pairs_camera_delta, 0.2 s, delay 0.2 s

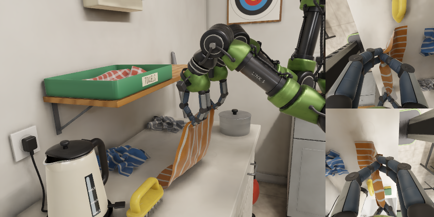R 184 -15 939, 6 96 26, 89 7 -45, 0, tips 0 -7 144, 12 3 146, -12 3 146. L 96 33 775, 5 96 27, -76 -14 64, 0, tips 0 8 144, 12 -2 146, -12 -2 146. Base. Camera 482, -5 -96 -26

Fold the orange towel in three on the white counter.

R: position x=+5 y=+4 z=+5 thumb thumb_x=+0 thumb_y=+28 thumb_z=-17 index index_x=+0 index_y=-22 index_z=-12 middle middle_x=+0 middle_y=-21 middle_z=-12 | L: position x=-2 y=+8 z=-8 rotation rx=-0.3 ry=+0.9 rz=+0.5 thumb thumb_x=+0 thumb_y=-27 thumb_z=-17 index index_x=+0 index_y=+20 index_z=-11 middle middle_x=+0 middle_y=+22 middle_z=-13 | base forward=+0 left=+0 turn_left=+0.0
